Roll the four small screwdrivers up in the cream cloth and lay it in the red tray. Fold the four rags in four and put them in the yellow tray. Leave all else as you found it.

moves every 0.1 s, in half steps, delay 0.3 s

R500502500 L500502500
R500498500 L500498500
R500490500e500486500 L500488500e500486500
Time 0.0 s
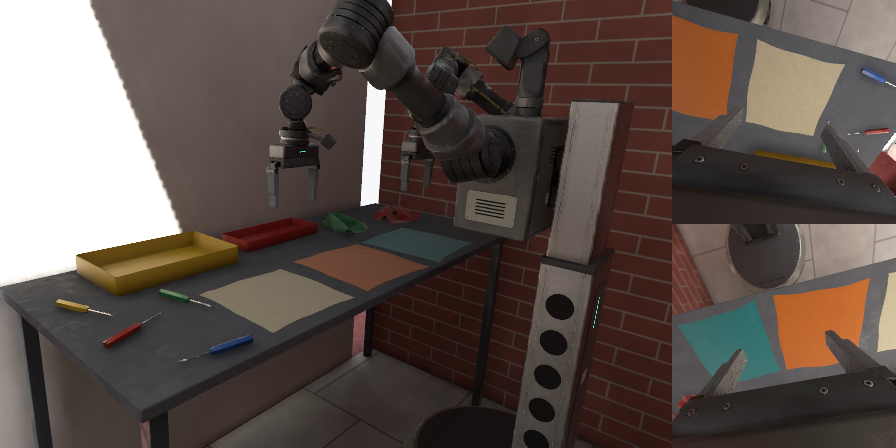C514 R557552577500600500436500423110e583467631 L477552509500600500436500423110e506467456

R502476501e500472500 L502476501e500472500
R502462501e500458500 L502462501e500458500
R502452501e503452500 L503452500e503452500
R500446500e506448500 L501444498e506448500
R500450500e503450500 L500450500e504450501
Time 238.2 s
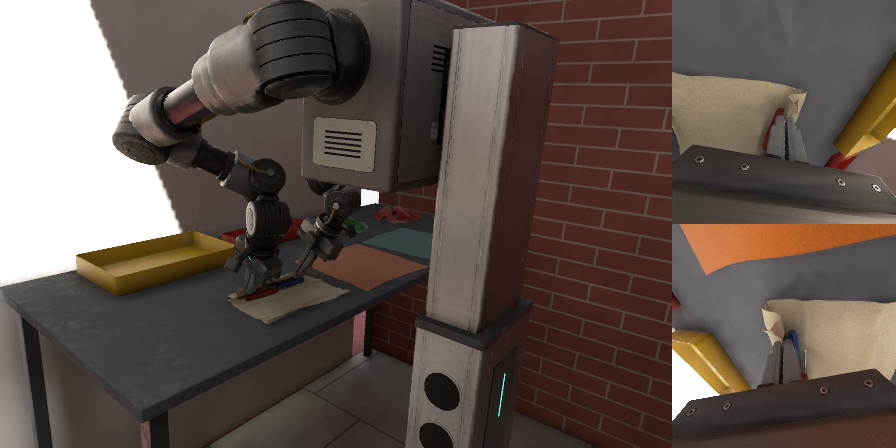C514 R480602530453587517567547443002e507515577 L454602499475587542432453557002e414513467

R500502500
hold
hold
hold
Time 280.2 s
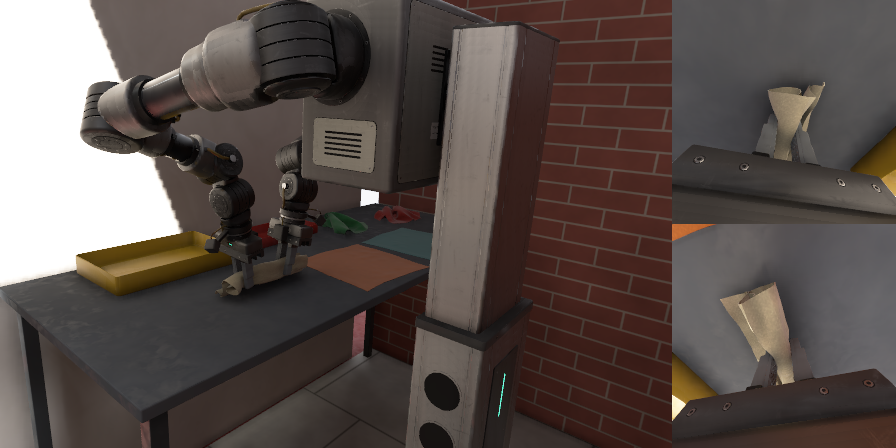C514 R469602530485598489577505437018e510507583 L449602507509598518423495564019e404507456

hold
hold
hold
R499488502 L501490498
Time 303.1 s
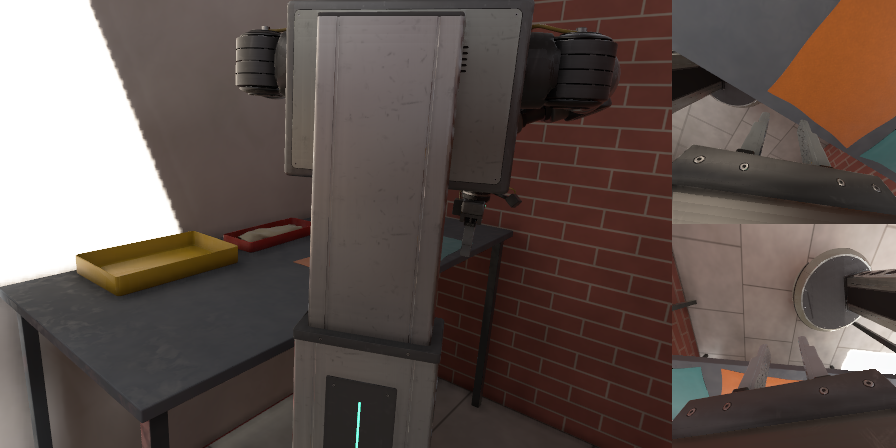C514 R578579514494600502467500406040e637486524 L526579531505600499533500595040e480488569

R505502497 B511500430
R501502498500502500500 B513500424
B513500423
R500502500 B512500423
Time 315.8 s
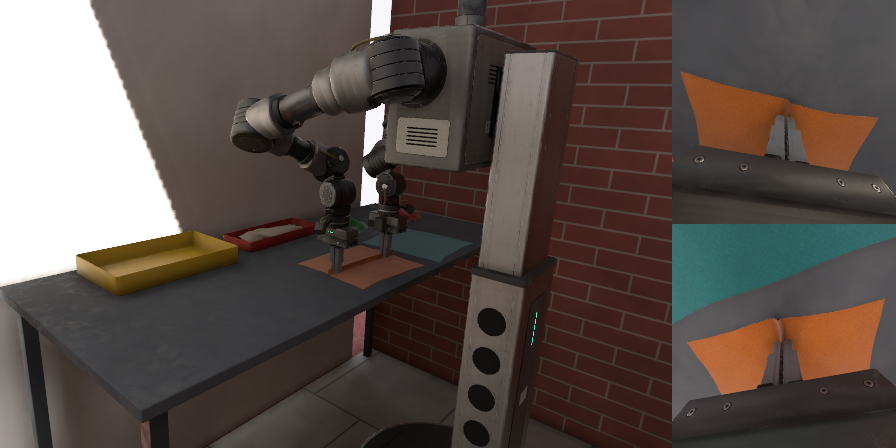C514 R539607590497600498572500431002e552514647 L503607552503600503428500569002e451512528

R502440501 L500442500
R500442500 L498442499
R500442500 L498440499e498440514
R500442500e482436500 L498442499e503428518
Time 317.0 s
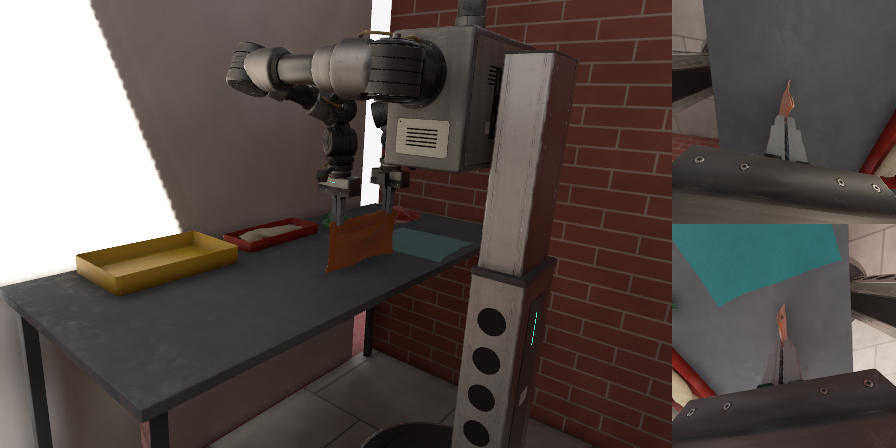C514 R539574590498600497573500431002e544481647 L503574552503600503428500569002e449481533

hold
hold
hold
hold
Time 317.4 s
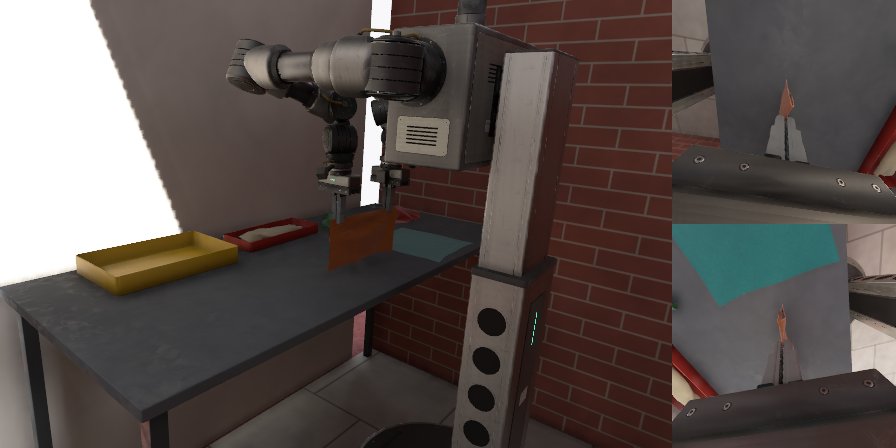C514 R539573591498600497573500431002e544479647 L503573552503600503428500569002e449479533

hold
hold
hold
hold
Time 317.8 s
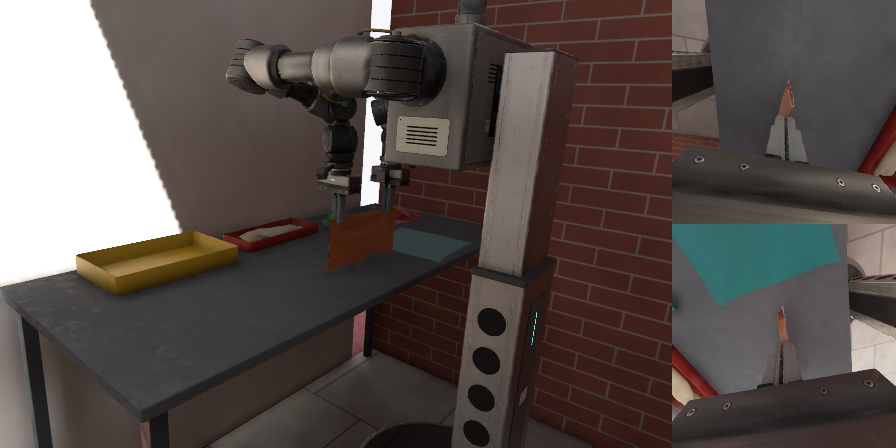C514 R539573591498600497573500431002e544479647 L503573552503600503428500569002e449479533

hold
hold
hold
hold
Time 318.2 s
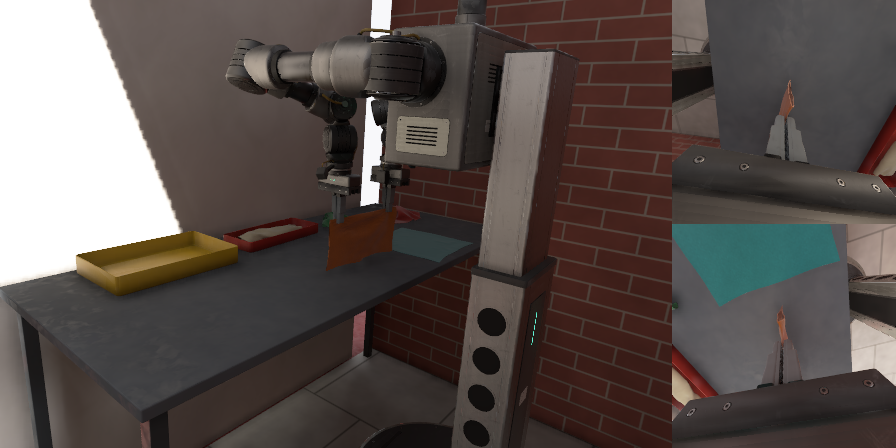C514 R539573591498600497573500431002e544479647 L503573552503600503428500569002e449479533

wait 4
R496508505498500499500 L495508503498500499500
R489516509495500496500 L489516506495500496500
R481526516492500493500 L481526513492498493500
R475532520491498492500 L477532517489498491500
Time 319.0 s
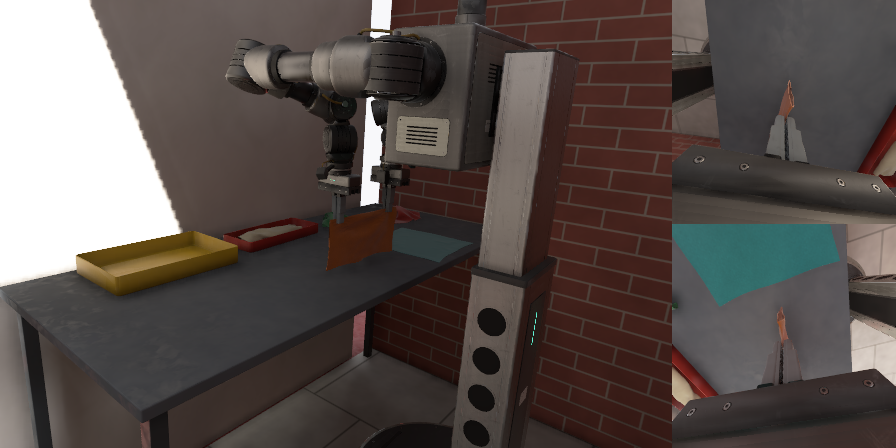C514 R539573591498600497573500432002e544479647 L503573552503600503428500569002e449479533

R472536523489498491500 L475534520491498489500
R472534523491498489500 L475534520491498489500
R472532523489498488500 L473532519489498488500
R470530522489498488500 L473532519489498488500
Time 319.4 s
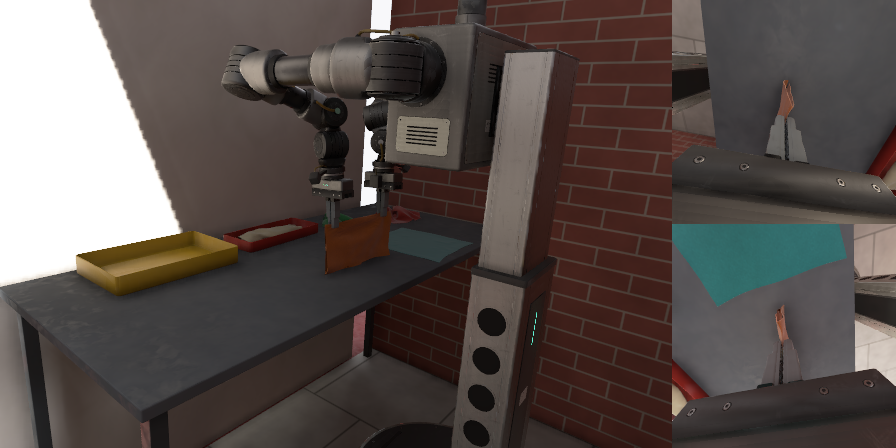C514 R535578594503600492573492432002e549483651 L499578555508600497427508568002e447483530

R470532522489500488500 L473532519489498488500
R470534522491500489500 L475534520491498489500
R472534521491498489500 L475534520489498488500
R473536522489498488500 L473536519489498488500
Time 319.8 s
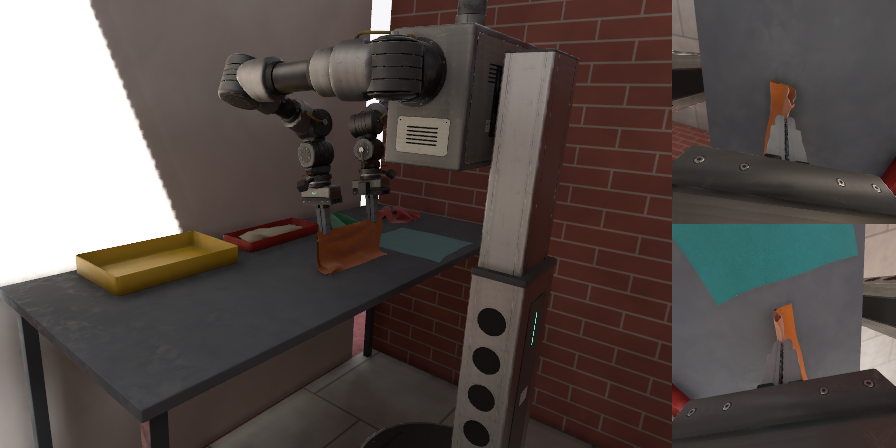C514 R529584598511598484573481434002e552488653 L494585559516598490427519566002e445488528

R472534521489498488500 L473534519491498489500
R472534521491498489500 L474536518491498489500
R473534519491498489500 L474534518491498489500
R475536520492498488500 L474536518491498489500
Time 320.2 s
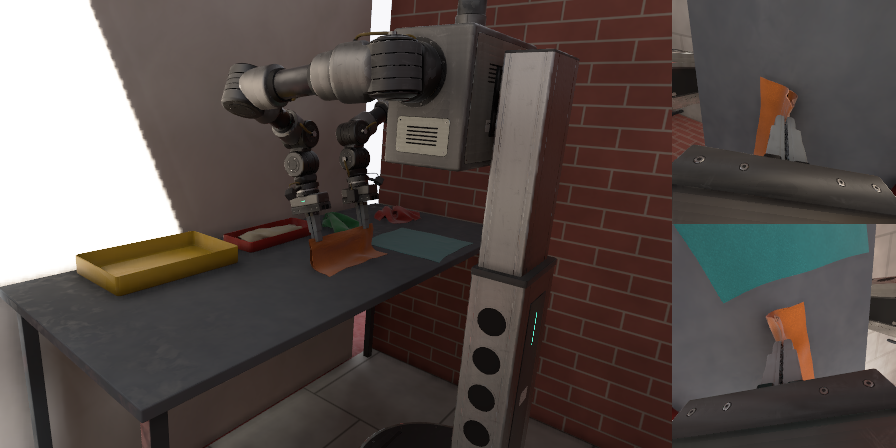C514 R523591603520595477571470437002e551492652 L489591563525595482429530563002e447493529

R475536520492498488500 L476536519491498489500
R473536522492498488500 L476536519491498489500
R473536522491498489500 L477536517491498489500
R475536520492498491500 L476534516492498491500
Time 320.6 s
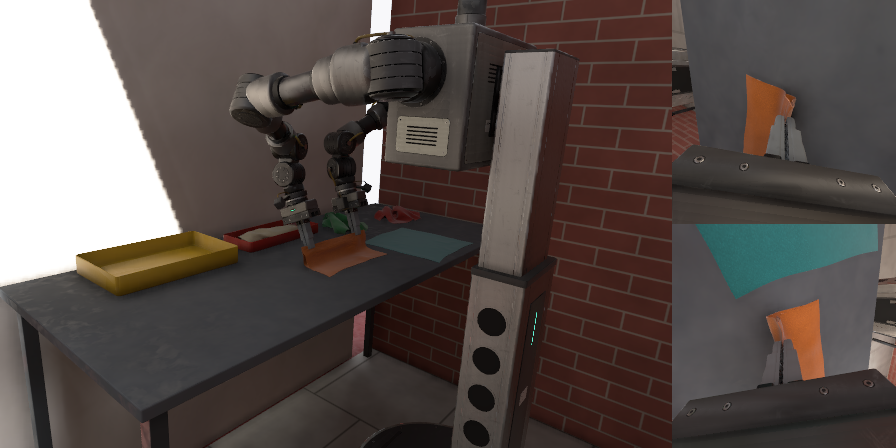C514 R518598607528592471570460440002e546497647 L483598567532592477430540560002e451498533

R481526516495500493500 L481528513492500493500
R489516509498500496500 L488516508495500496500
R495508506 L496508505
hold
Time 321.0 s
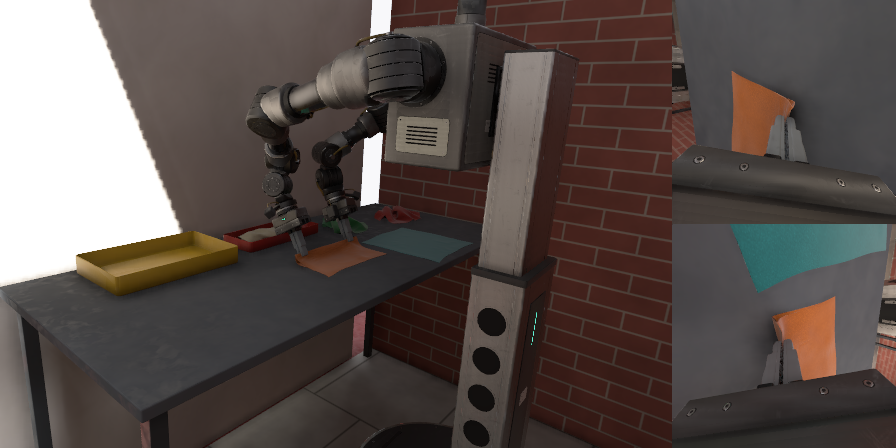C514 R513604611534587466567452444002e538503638 L479604571539587472433548556002e459504540

hold
R500502500498500499500
R500502500
hold
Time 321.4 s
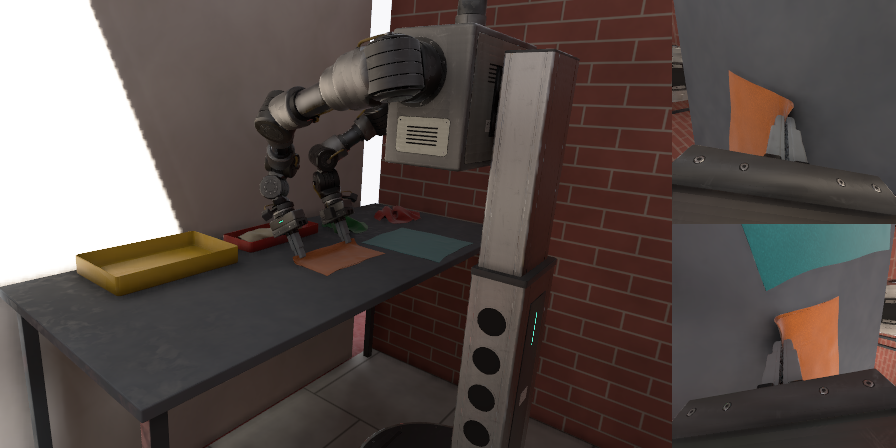C514 R512606612535587466567451444002e536505634 L478606572540587470434550556002e464507544

hold
R499500502500500500510 L500500500500500500510
R496500502500500500514 L496500502500500500514
R492498506 L492498506
R487498510500498500515 L488498511500500500518
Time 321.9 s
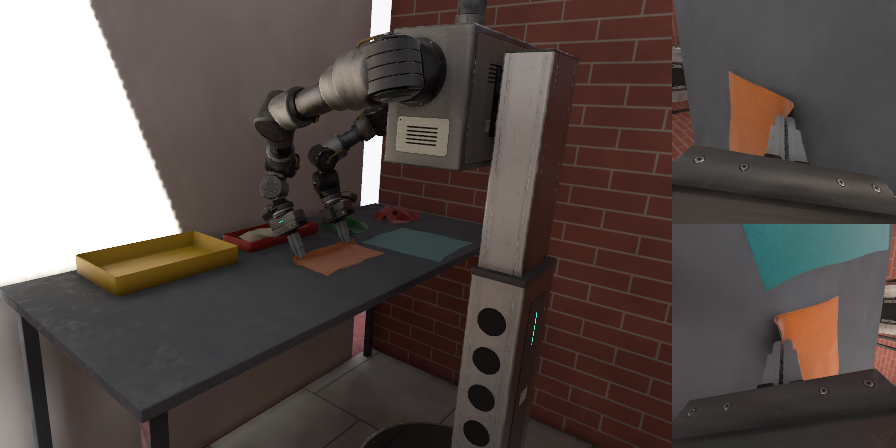C514 R512606612536587465566450444002e535505634 L478606572540587470434550556002e464507543

R484496513502498501500 L484496513
R484494513502500501504 L484496513502500501521
R487490512503500503500 L485490511503500503500
R487484510506500505503 L488484511503500505504
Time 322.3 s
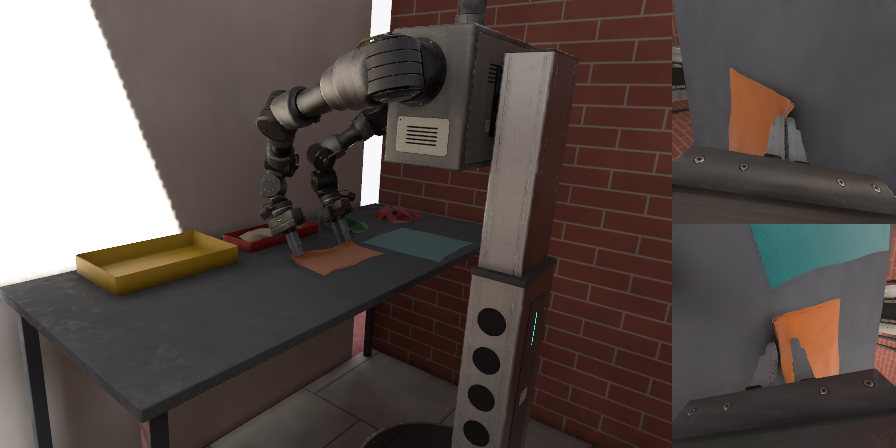C514 R510605613536587465567450445020e534505632 L476605573540587471434550556008e465507545

R491480508506500508500 L491480508505500507500
R493480505506500508503 L493480505506500508503
R495480506505500507500 L493478505506500508500
R495480503505500507500 L495480506506500508500
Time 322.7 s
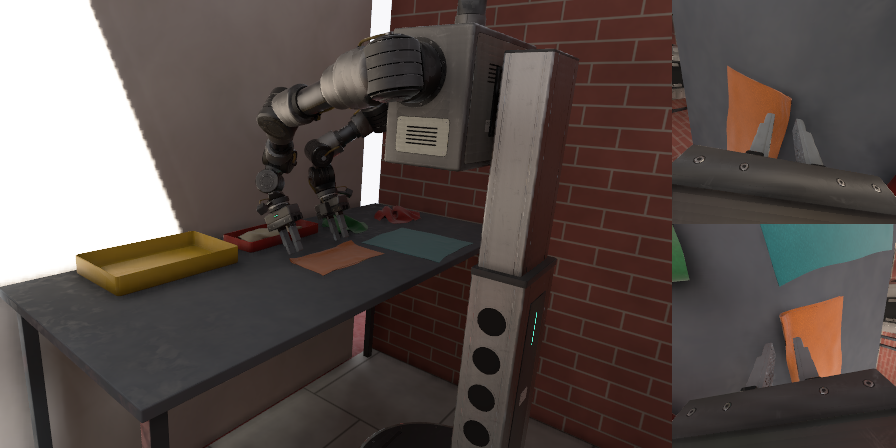C514 R507602616534589468568454443027e533503632 L473602575538588472432547556027e465505546

R496488505505500504500 L496488505
R499496502
hold
hold
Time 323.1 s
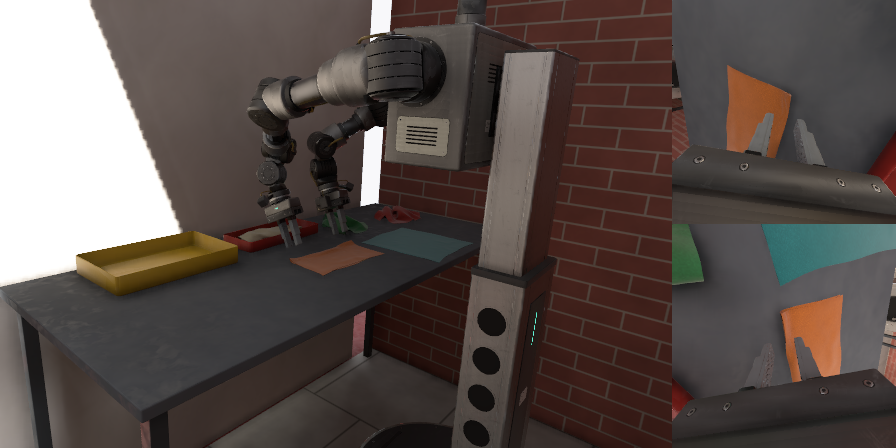C514 R506598617529591471570459442030e536498637 L472598576533591476430541558030e460500542

hold
R508494507503500503500e510482516 L506496500504506501500
R517486517506502505503 L511490499507514504503
R526476531509502511500 L517482499513522506500
R534470540511502512500 L524476502516530509504
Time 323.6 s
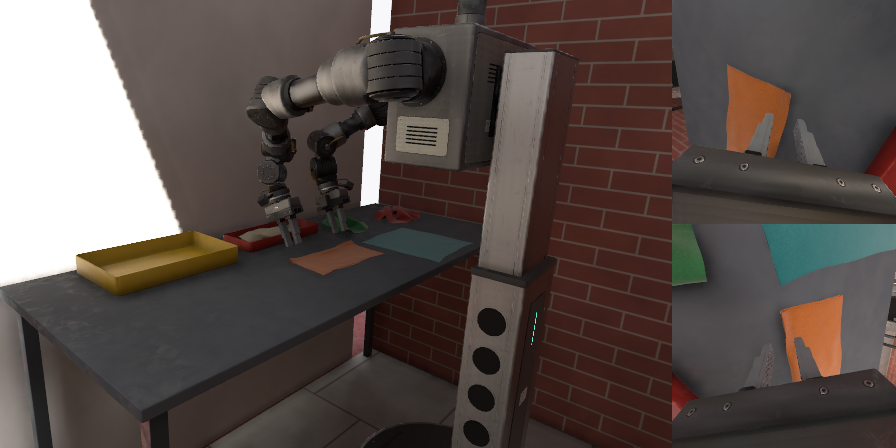C514 R506598617529591472570460442030e537496638 L472598577533591476430541559030e459499541

R539464544514502512500 L527474502518534510500e482456487
R537464543514502512500 L529474504518534510500e488458495
R534466540512502510500 L526480501516534509500e493466496
R532470536511502509503 L526484504516536506500e499468502
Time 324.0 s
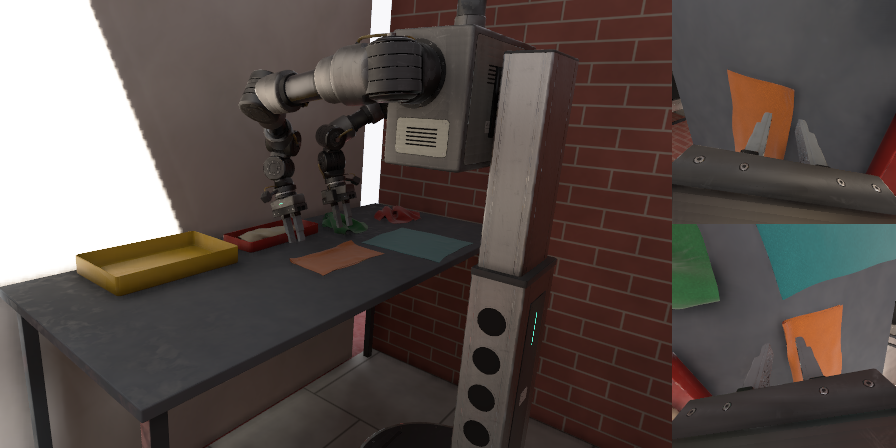C514 R510593622523594477572467439033e544491646 L475594576526594479437533571034e455495539

R529476533509502508500 L526490504512536505503e506476508
R529478533509502508500 L527492505510538503500
R529480530508502507500 L529496506510538503500
R527480526506502505500 L529498506509538502500
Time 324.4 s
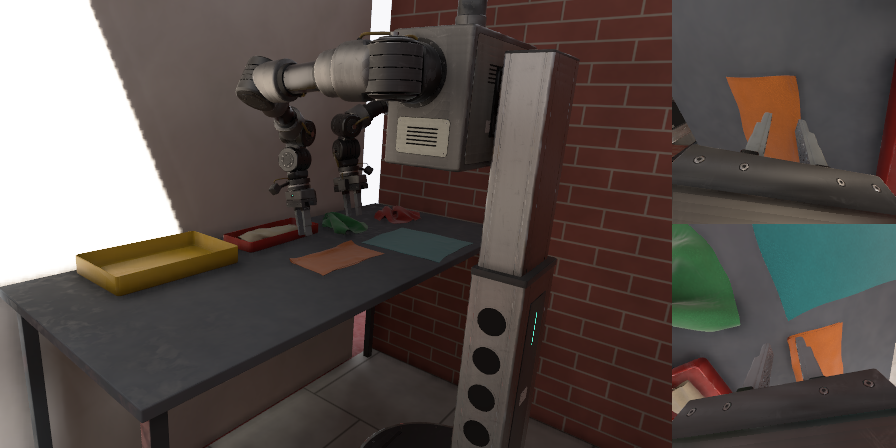C514 R517586630516598485573479435033e555484655 L480590577516598486456520587034e454487538

R523480525503502505500 L529500506509538502500
R523482525503502505500 L529500506507538504500
R523484525505502504500 L529502506506538502500
R524484524505500504500 L528502508506538502500
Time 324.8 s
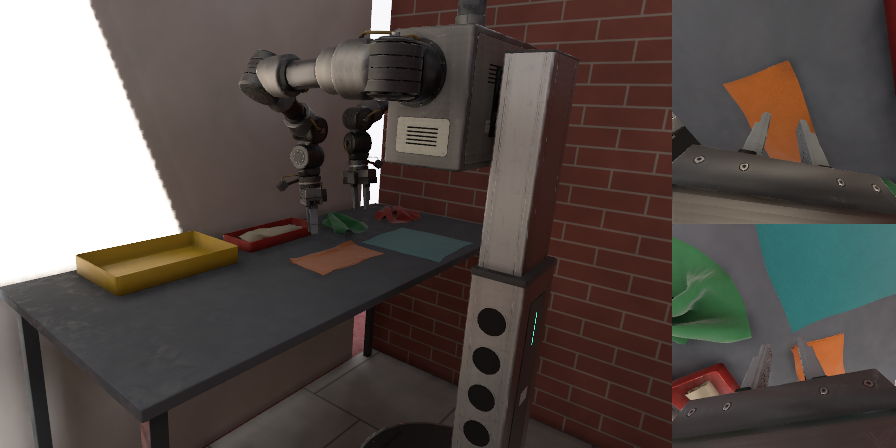C514 R523581637511599491573486433036e564479660 L486588578510599489480513597037e456484541

R524484524505502504500 L528504508507540501500
R524484524505502504500e535478512 L530504508507540501500e523484520
R523484522505502504500 L530504508506538502500e524486524
R523484522505502504500 L530502508506538502503
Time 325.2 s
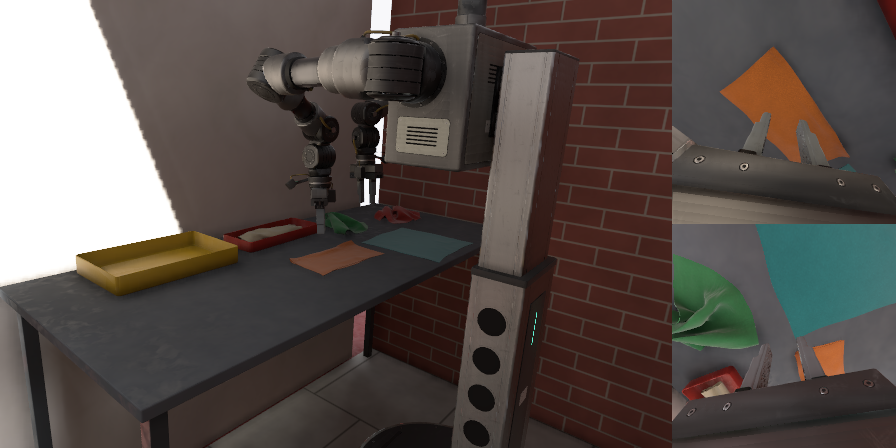C514 R528577642507600493572490432036e572476664 L492588580506599492507508599037e460483545

R523484522503502505500 L529502509506538502500e515502516
R524486524503502505500 L528504508506538502500e511514509
R524484524505502504500 L530504508506540502500e509524508
R521484521503502503500 L529504506506536502500e506520502
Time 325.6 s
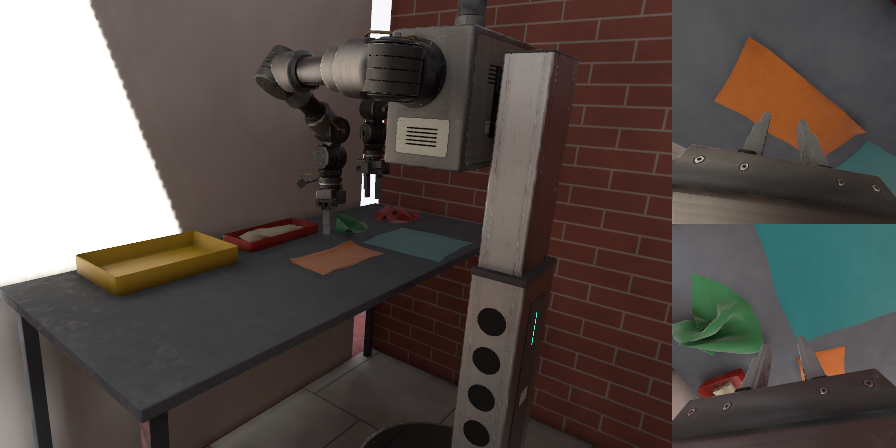C514 R533573647503600497572495430036e581472667 L499588582503600495537503593038e465481549

R515488516503500503500 L522502505504528501500e508514507
R509494511 L513504503503518500500e506504505
R505498504 L506502502
hold
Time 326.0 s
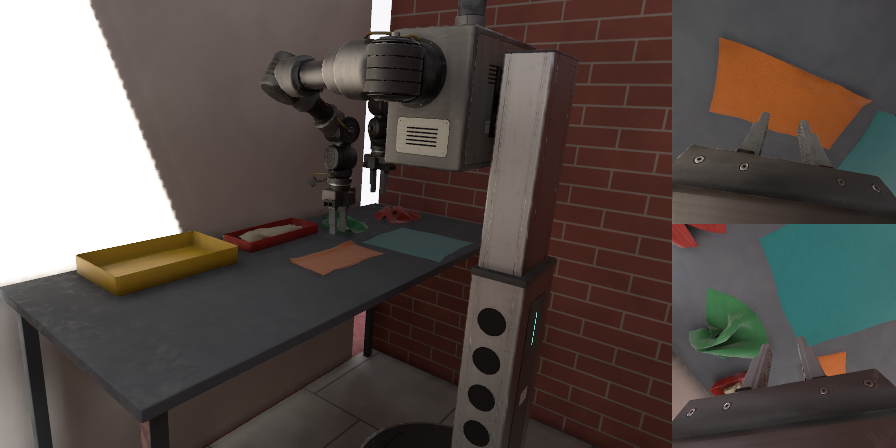C514 R538570651501600499571499430036e587470668 L504589583500600498558501582040e467484550

hold
R500502500
hold
L500508500
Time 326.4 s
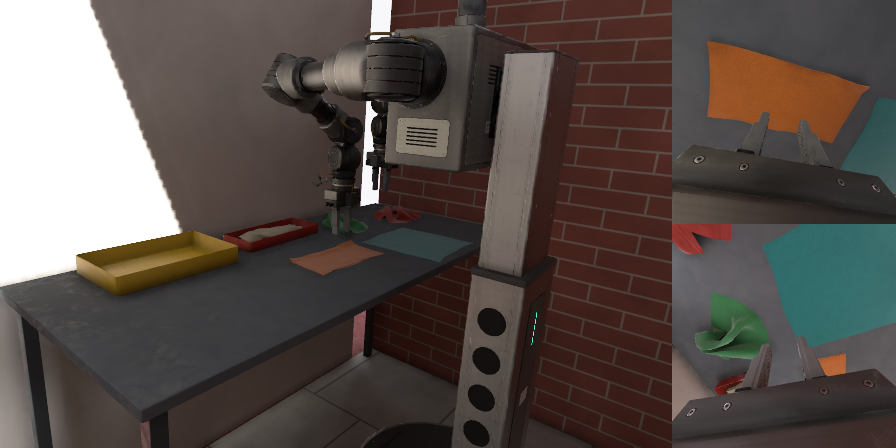C514 R539569652500600500571500430036e589470668 L505589583500600500564500577040e467485551

L498522499500502500500
L497540497500504500500e500536497
L497554497502504501500e497556492
L495564496502504501500e501562493
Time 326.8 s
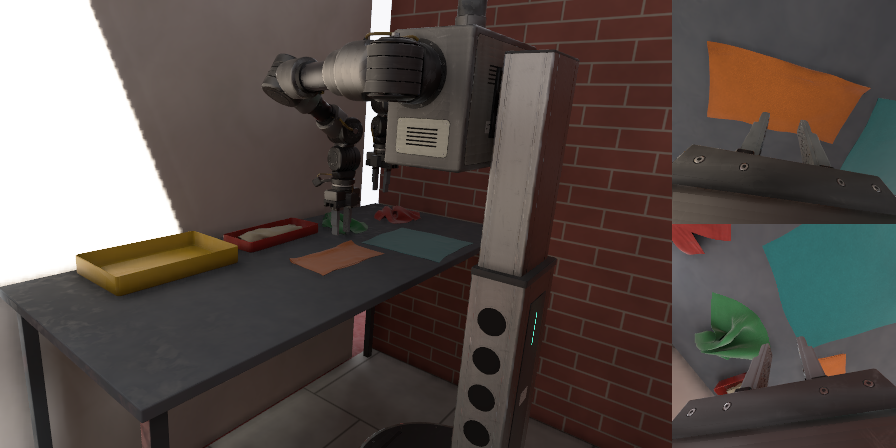C514 R539569653500600500571500430036e589470668 L505590583500600500564500577040e467486551

L497568497500504500500e503568490
L496556499500504500500e502562486
L498540499
L498522499
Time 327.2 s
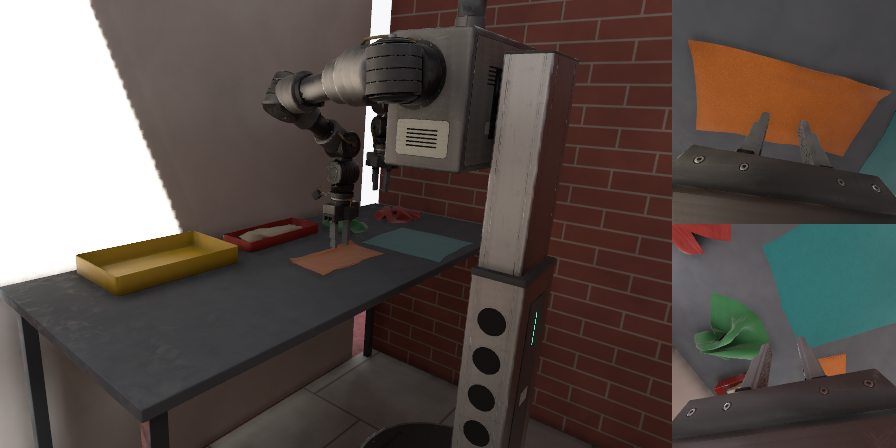C514 R539569653500600500571500430036e590470668 L504602583500600500566500575040e468498549

L501510498
hold
L500502500
hold
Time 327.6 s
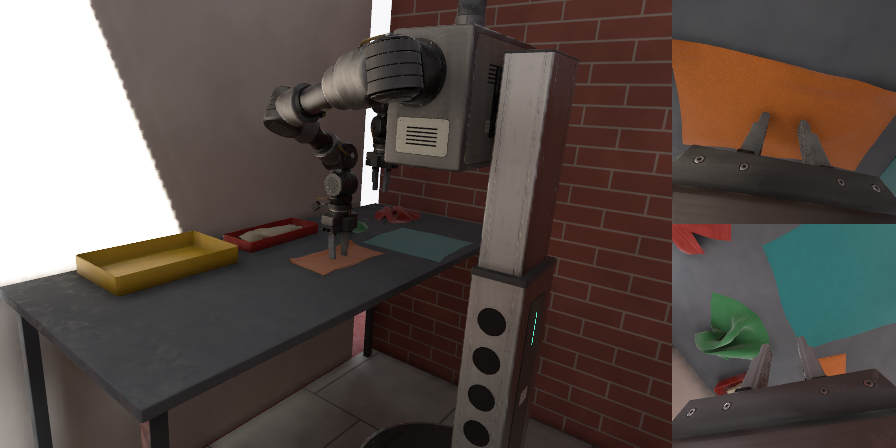C514 R539569652500600500571500430036e589469668 L504608583500600500567500574040e468504548

L500502500
L500504500
L500506500
L500508500
L500506500500500500493
L500506500
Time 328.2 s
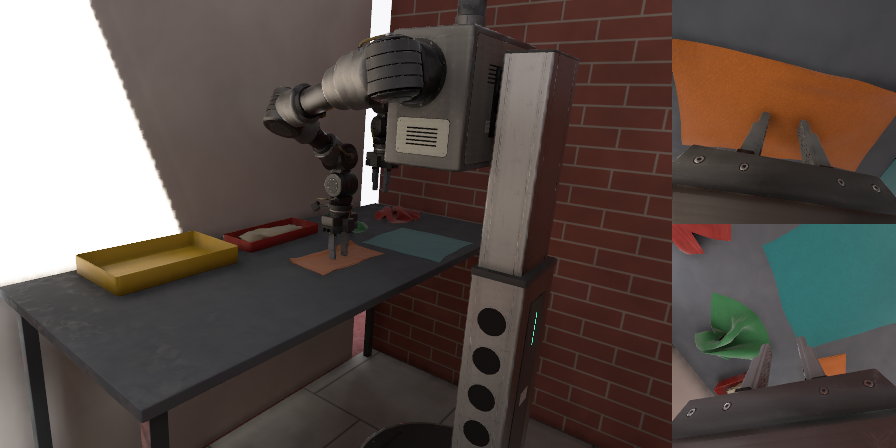C514 R539569652500600500571500430036e589469668 L504608583500600500567500574040e468504548

L500508500500500500492
hold
L501506498500500500493
hold
